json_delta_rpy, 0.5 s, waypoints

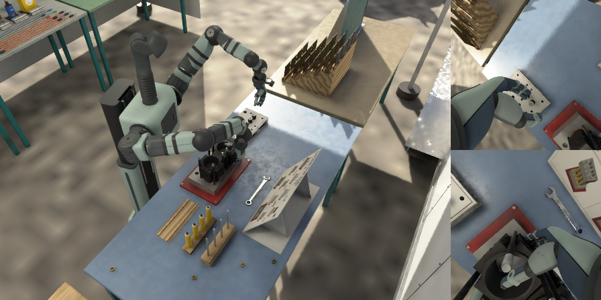R 391 92 135, -76 25 -60, 59 -13 -80, 81, tips 13 -10 103, 17 84 106, 3 89 106, -10 87 103. L 457 312 281, -14 -56 -82, -21 -79 57, 40, tips 12 -13 104, 20 -65 105, 6 -66 106, -8 -34 55. Base. Camera 747 -1024 1428, -22 64 -74, 95 31 -1

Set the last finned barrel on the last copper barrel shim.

{"right": {"position": {"x": 1.3, "y": -1.4, "z": 25.4}, "rotation": {"roll": -0.1, "pitch": 0.0, "yaw": 0.0}, "thumb": {"thumb_x": 0.1, "thumb_y": 0.6, "thumb_z": 0.5}, "index": {"index_x": 0.1, "index_y": 2.4, "index_z": -1.1}, "middle": {"middle_x": 0.1, "middle_y": 0.1, "middle_z": -0.3}, "ring": {"ring_x": 0.0, "ring_y": 2.1, "ring_z": -1.0}}, "left": {"position": {"x": 0.2, "y": 0.0, "z": -0.1}, "rotation": {"roll": 0.1, "pitch": 0.0, "yaw": 0.0}, "grip": 0.50, "thumb": {"thumb_x": 0.3, "thumb_y": 0.4, "thumb_z": -0.1}, "index": {"index_x": 0.0, "index_y": 0.0, "index_z": -0.5}, "middle": {"middle_x": -0.6, "middle_y": -0.7, "middle_z": 0.0}, "ring": {"ring_x": 0.0, "ring_y": 0.0, "ring_z": -0.1}}, "base": {"forward": 0.1, "left": 0.1, "turn_left": 0.0}}
